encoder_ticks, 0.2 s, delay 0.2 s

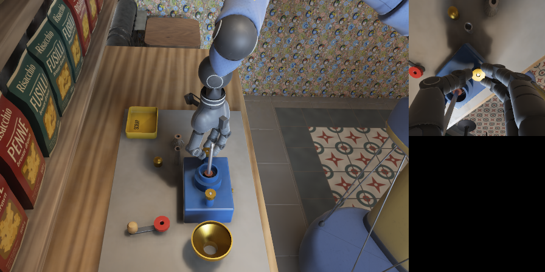R joints 120 35 -124 104 -69 20 -48, 774 -222 133, 0 0 -100, -92 -40 0, 14, tips 0 -19 174, 15 17 176, -15 17 177. Torso joints 593. Camera 1049 344 843, -29 -63 -72, -93 36 7
3417,2443,634,3231,1266,2272,1499,14,0,-19,174,15,17,176,-15,17,177,593

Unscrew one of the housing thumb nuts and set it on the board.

3435,2434,606,3236,1292,2282,1265,2,0,-20,174,15,18,176,-15,19,177,592
